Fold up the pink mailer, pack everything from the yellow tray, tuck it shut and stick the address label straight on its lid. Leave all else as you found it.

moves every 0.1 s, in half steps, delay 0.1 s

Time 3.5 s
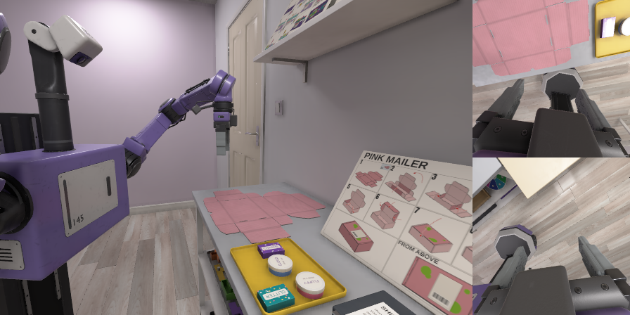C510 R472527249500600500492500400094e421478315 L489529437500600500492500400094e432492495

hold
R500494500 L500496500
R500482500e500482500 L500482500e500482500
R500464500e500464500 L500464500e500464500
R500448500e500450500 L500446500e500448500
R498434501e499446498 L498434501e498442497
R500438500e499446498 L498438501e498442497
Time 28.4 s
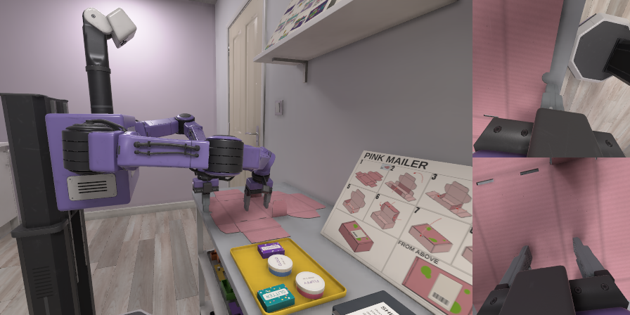C510 R520590468492596525595500532076e493522378 L470591462499600500405499468000e437506534

L523452507e490476506
L511460503
L494476499
L469510507
L452540521
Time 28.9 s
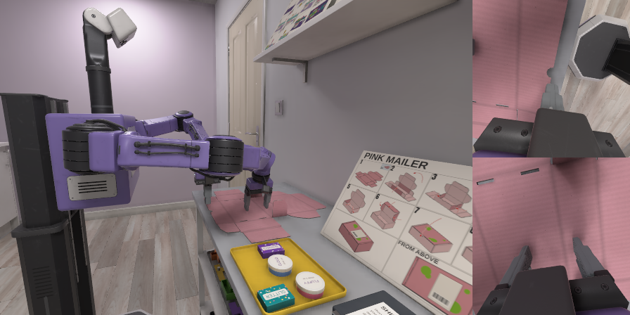C510 R520590468492596525595500531076e493522378 L471583463500600500405500468000e436503534

L456552532e477528531
L473546536
L488528526
hold
hold
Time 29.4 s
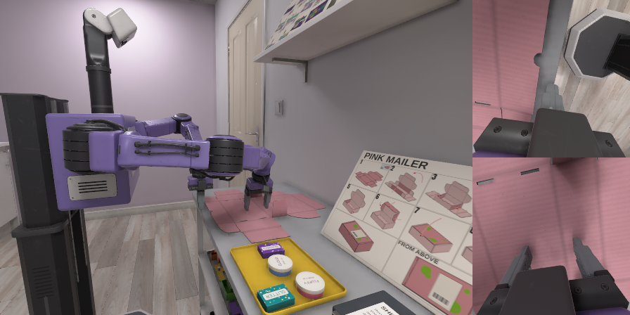C510 R520590468492596525595500531076e493522378 L464591468500600500405500468000e431506540

hold
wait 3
L506502501
hold
hold
hold
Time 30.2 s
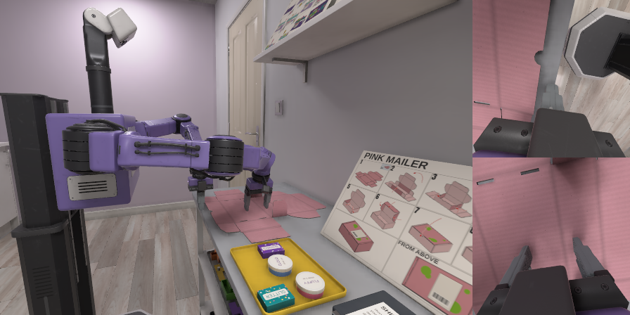C510 R520590468492596525595500531076e493522378 L464591469500600500405500468000e431507540

hold
L504500502
L509500506
L521500515
L530500521501502497500
L529488520504502488500
L525472513507502474500e486484509
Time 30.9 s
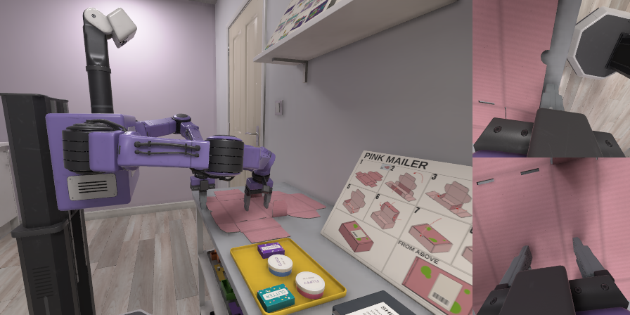C510 R520590468492596525595500531076e493522378 L467591471500600500405500468000e431507541

L526458512504500462500
L533454515498502456500
L542456518493504455500
L550460523491504456500
L560470528489504464500
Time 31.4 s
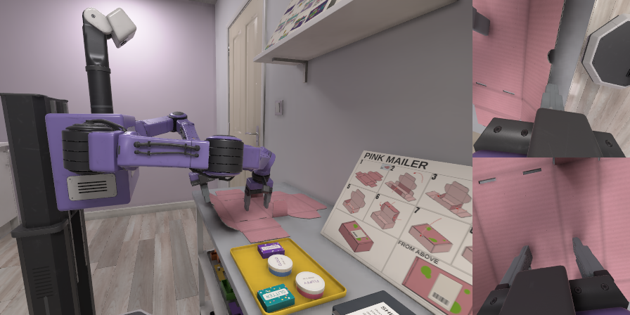C510 R521590468492596525595500531075e493522378 L471584473524597500407523470000e425504545

L566480534489504474500e455524533
L570494536487506487500
L568504537485504498500
L565514535483502511500
L551520529484502520500
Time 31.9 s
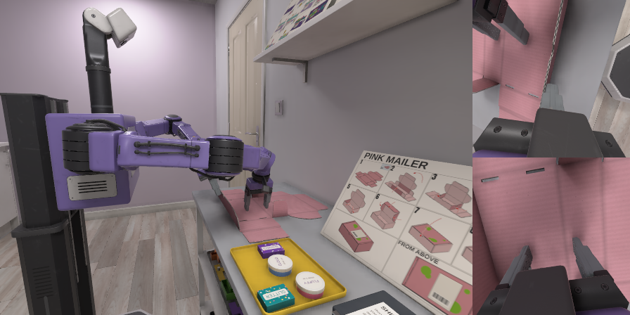C510 R520590468492596525595500531075e493522378 L483580479539592490411535471000e416508551

L508518516492500517500
L457510503502498511500e483500511
L418506502508496505500
L407504509509496504500
L412508529511496503500
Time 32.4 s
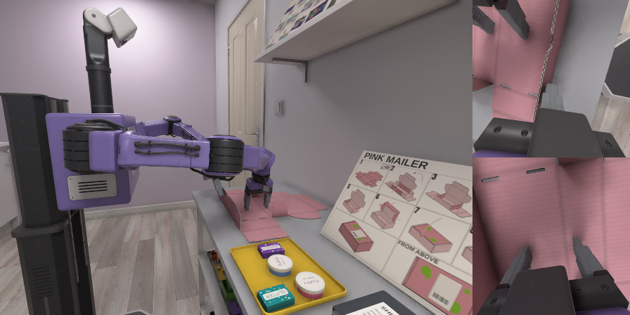C510 R520590468492596525595500531075e493522378 L482582482530594486408525470000e414509552

L422514549511498503500
L438526567511498503500
L450532571509498504500e420526527
Re499516498 L469528552
L485516528
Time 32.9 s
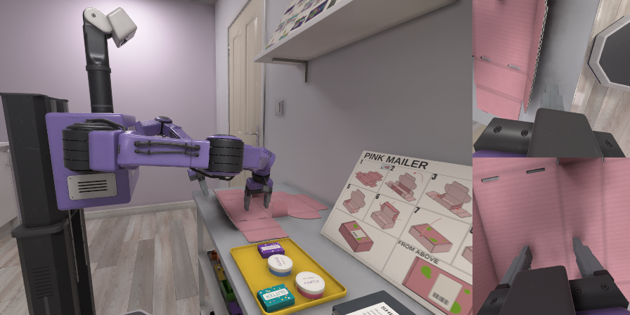C510 R520590468492596525595500531075e493522378 L467584490530595492408526470000e400510558

hold
hold
hold
L527510516500504500500
L550516530500508500500
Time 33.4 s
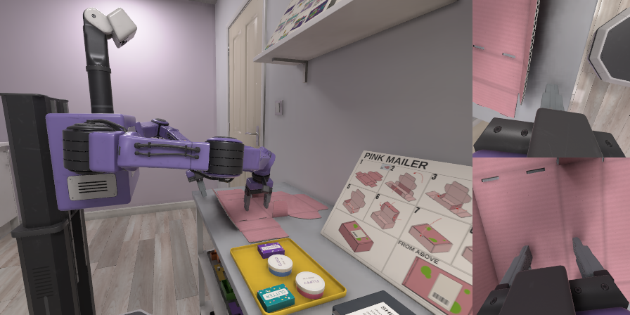C510 R520590468492596525595500531075e493523378 L464587495529596494408526470000e396512559

L565514532500508500500
L568506526
L569500523
L568500521498500501500
L552502512494502509500
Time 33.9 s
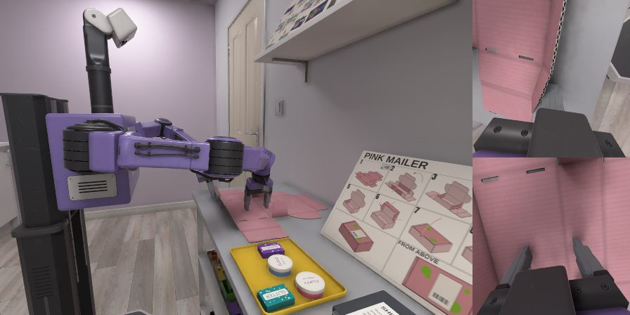C510 R520590468492596525595500531075e493523378 L476589500528596493407526474000e401512558

L533502496489502516530
L508500479483502522500
L496494467481500526540
L498490463484500527540
L511486460490500525534
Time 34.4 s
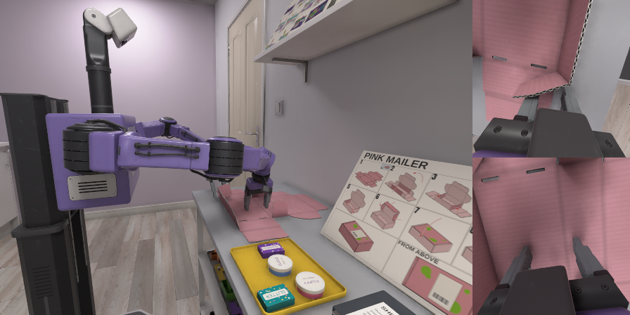C510 R520590468492596525595500531075e493523378 L482589499517597485405513473040e408510555

L517486456500500519500
L516488450511500514500e565480461
L506492446518500510500e563476458
R497518499500498500500 L502494442520500506500e561476455
L506498454519500504500e553478457
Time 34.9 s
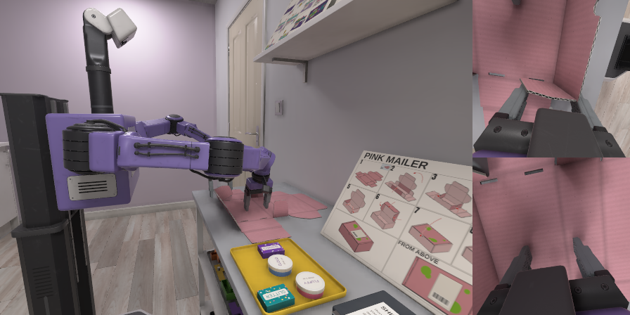C510 R520590468492597525595500532076e493523378 L483586491504599485404500473074e420507549

R499518503 L515500467515498505460
L523500476512498504460
L526502481511498503460
L521504484508498502474
hold
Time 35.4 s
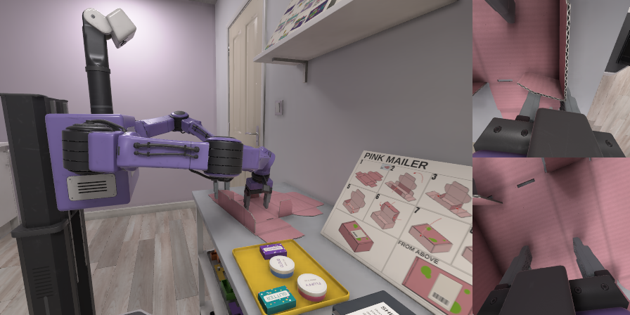C510 R520590467492597523594500533076e493523378 L484585484500600498403499474031e429503541

L514502496502498499515
hold
hold
L505498497
L503478501
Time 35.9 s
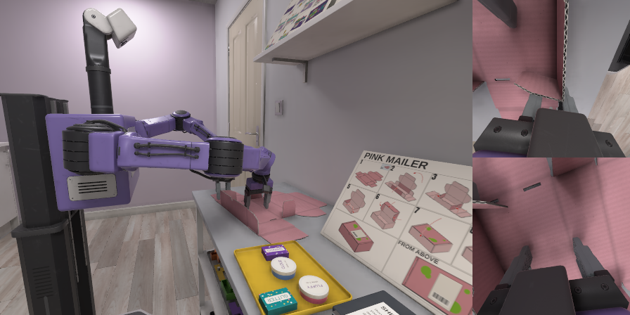C510 R520590467492597524594500533075e493523378 L486585483500600500403500474031e431502539

L500454504
L501430506e481468507
R498516504 L503424505e483470506
R498506504 L505444504e489478502
R494492499 L511470503
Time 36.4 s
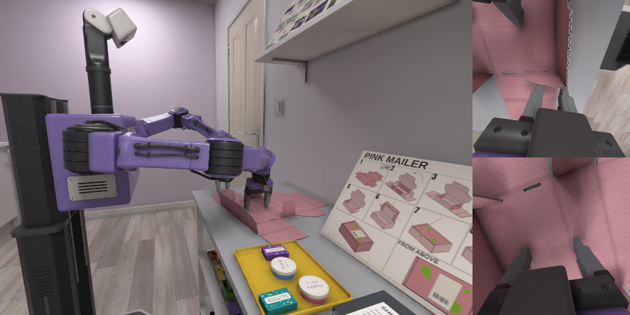C510 R520590467492597524595500533076e493523378 L486578483500600500404500473030e429498540

R484468475500502496500 L540486496493500500500
R472444447499504491489 L572488488486500497500
R461428423500504488500 L597500482480500494500
R453426414499504487489e493450395 L607518478479500492509e546548469
R447438408497504488500 L606542481479500492500e546564469
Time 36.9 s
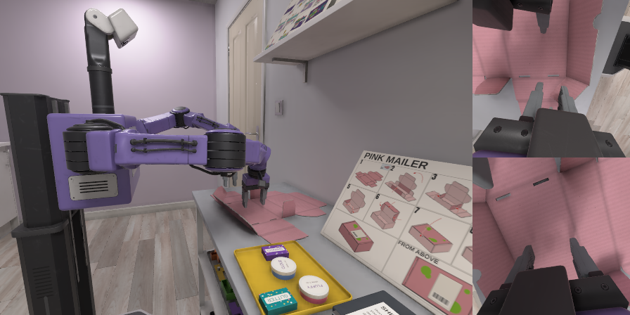C510 R516583461496597524595496531065e494517368 L496571482501600494404499473030e432498537

R442448407497502488489 L600558482479498492524
R437462403497502488500 L591574483479498492500
R433472400497502488490 L579580483480500491513
R427482399497504488500e458488403 L554572488486500492500
R425496403497504488489e454498408 L529556494492500495500
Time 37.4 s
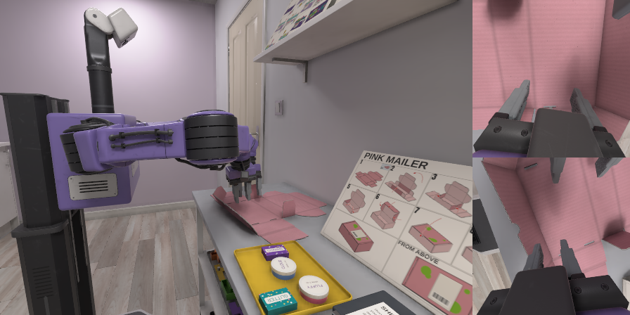C510 R504572441507597523595486529033e489509346 L516583478505597478404499473076e441512529

R424518413497504488500e455510417 L509542499
R427544425497504488478e461522435 L500532500
R446576449497504488500e478536462 L498522501
R470594471497502488500
R489576490
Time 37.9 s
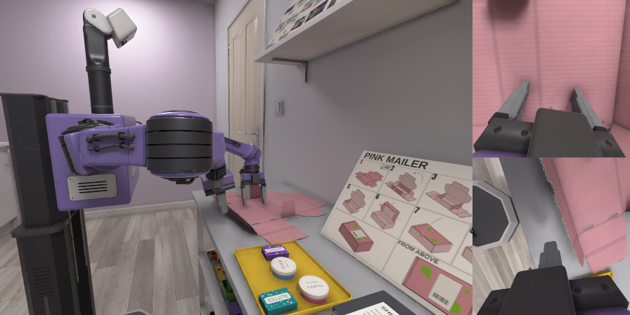C510 R489577424517596522594477526000e480512329 L520590477507597475404500473075e443517527

R497542499
hold
hold
hold
hold
hold
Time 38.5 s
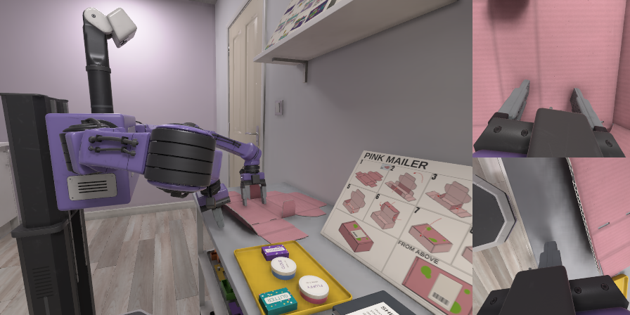C510 R488587423521596521593474526000e481515330 L520590477507597475404500473075e443517527

R503502501
R506502501
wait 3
R527502483500490500500
R555504463500478500500
R577506449500470500500
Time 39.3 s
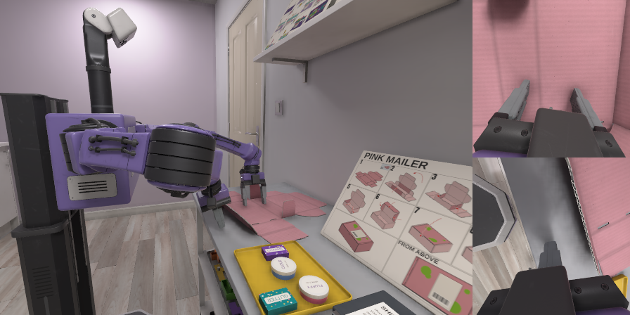C510 R489587422520596521593474527000e480515329 L520590477507597475404500473075e443517527

R581506449500468500500
R572508469500476500500
R564510493
R559508515
R559504527e529506531
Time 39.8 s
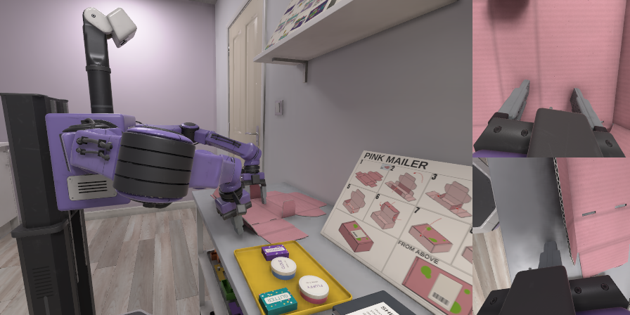C510 R504588414516596525586474544000e474516322 L520590477507597475404500473075e443517527

R561500530
R561500530
R544502529499500510500
R520504525498498520530
R492500521495498529500
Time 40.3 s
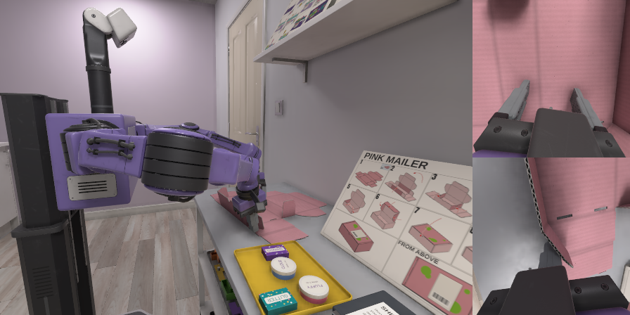C510 R515589420515596524586475545000e480516330 L520590477507597475404500473075e443517527

R475494520494498532540
R472488527491500531540
R479486534490500525529
R482486542487500513500
R478490547482500502500
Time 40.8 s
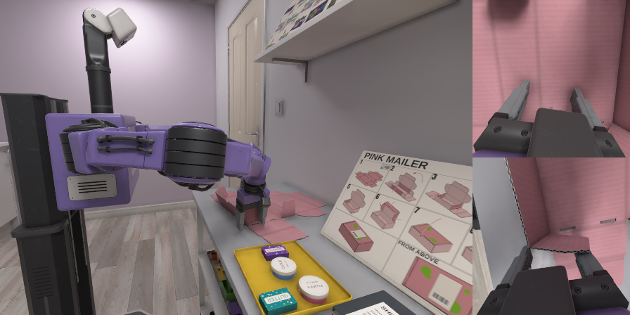C510 R512587425494598520589496546074e485514338 L520590477507597475404500473075e443517527

R468492544480500494500e523484559
R464494541480500491500e519482557
R475498535484500489500
R489500531487500491460
R501500528489500493460
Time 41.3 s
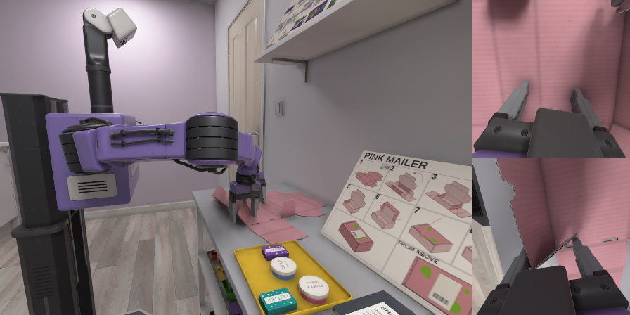C510 R506586433496600507589500546074e490511350 L520590477507597475404500473075e443517527

R507502526490500495460
R507504519493500497475 L499518498
hold
R502502503500500500516
hold
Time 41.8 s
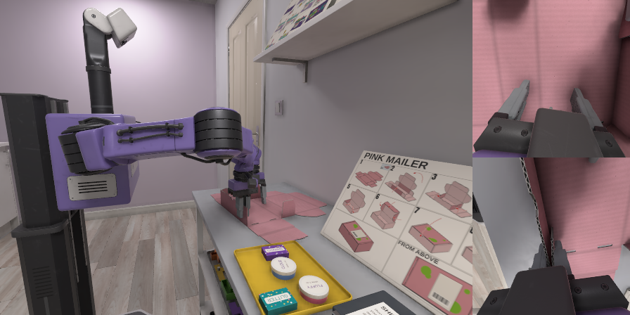C510 R506585437500600500589500546014e492508358 L520590477507597475404500473075e443517527

hold
R503502501500500500497
hold
hold
hold
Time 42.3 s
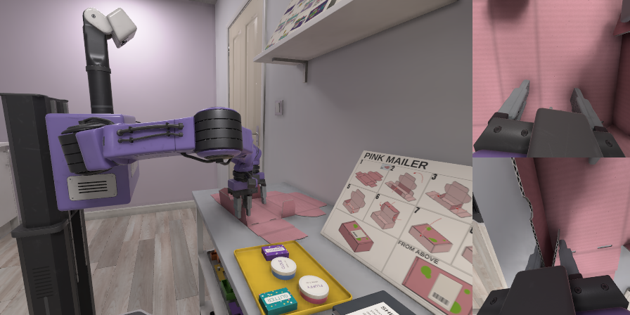C510 R506585438500600500589499546028e492508358 L520590477507597475404500473075e443517527

R503498501
R504478495
R505452492
R506424494e491466486
R512410497498500501503e491462489
R546420495
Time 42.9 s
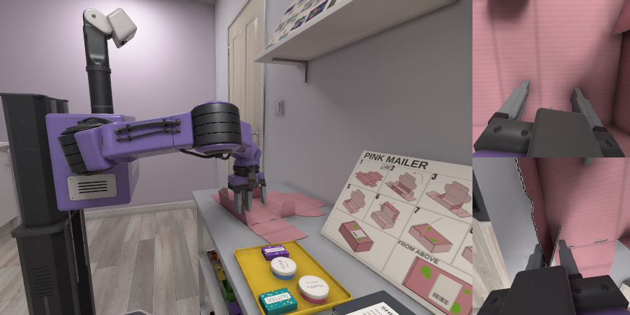C510 R506581437501600501589499546028e491505356 L520590477507597475404500473075e443517527

R577440492
R572468490
hold
hold
hold
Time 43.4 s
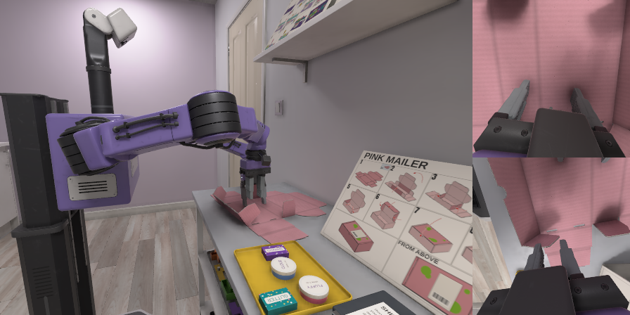C510 R516567435500600500589500546031e490501356 L520590477507597475404500473075e443517527

R503502501
hold
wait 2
R503504501
hold
hold
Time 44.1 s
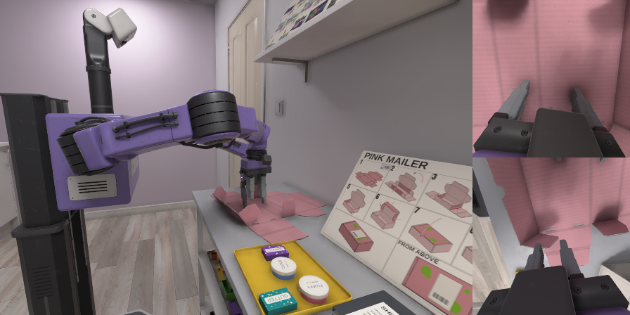C510 R517567435500600500589500546031e490501356 L520590477507597475404500473075e443517527

hold
R543506490
R581516478500500500479e506522506
R600540468e509538506
R589568465500500500470e509552504
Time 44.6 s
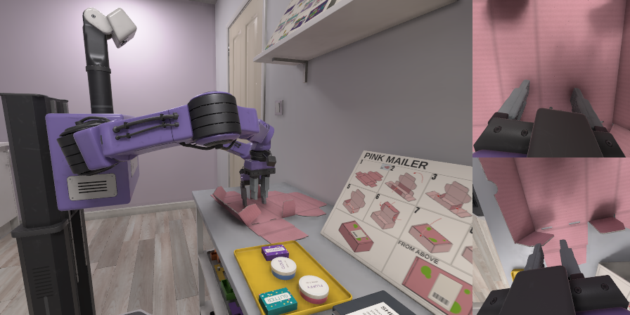C510 R522568433500600500589500546030e491502357 L520590477507597475404500473075e443517527

R565596469
R542610473
R522596482
R511572491
R503546498 L499514498
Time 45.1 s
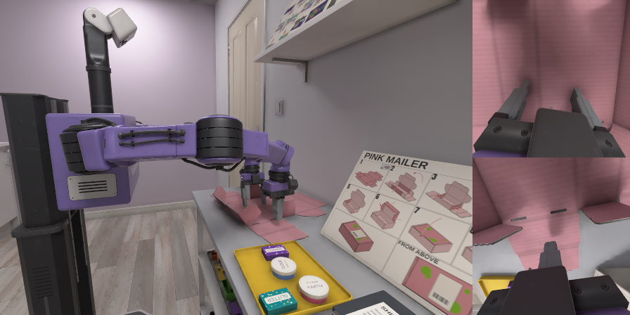C510 R535584428500600500589500546000e492513358 L520590477507597475404500473075e443517527

R500532500 L498510501
R489518505500504500500 L494510506500504500500
R475510509500510500500 L490510514500510500500
R457508515501516502500e498502489 L483510522500516500500
R443510519501520502500 L480510529500522500500e485510521
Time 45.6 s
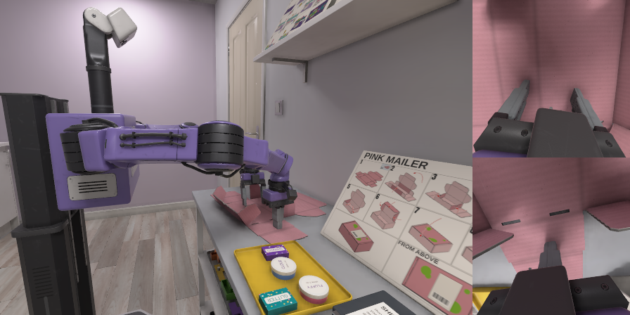C510 R534591427501600500590499544000e492514358 L519590477507597475403500475076e443517527

R438510522501522502500 L480510532500524500500e483512522
R437508523499522503500 L481510533500524500500e485514521
R441510523499520503500 L481510531500520500500
R449510520499516503500 L484510527500518500500
R466510514499510503500 L488510519
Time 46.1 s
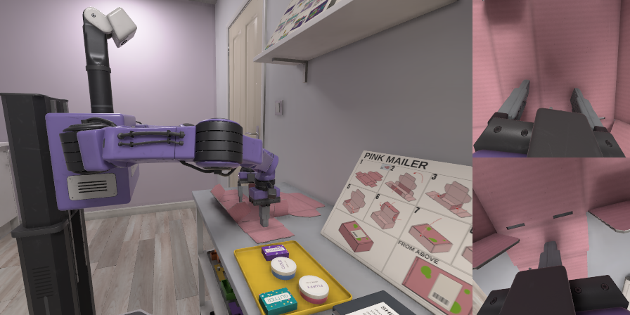C510 R523591431501600500595499530000e492513357 L515590483503596473401500490076e440519532

R479508508
R490498504499502503500 L497500507
R495486503499504503500 L500490500502500499500
R499470503499516503500 L497486476501490494500
R501456502498530501500 L494486449499482487475
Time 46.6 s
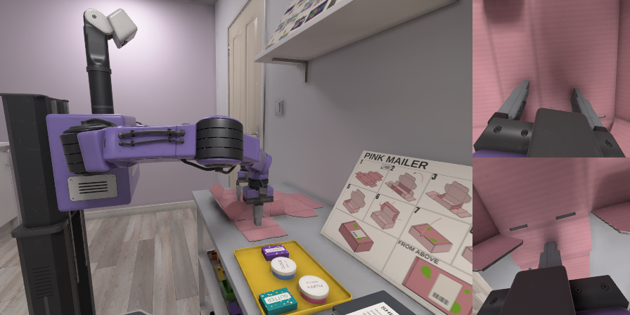C510 R519591433500600500597500525000e492512357 L514590485501596473400500495076e438518533

R502450499498540501500 L490492428498474482500e490486511
R503450501497544502510 L489496422499472479460
R507452503497546502508 L491498421499470479475
R510454505497548502500 L491498425497472481468
R513456509497548502507 L494506445498482485500
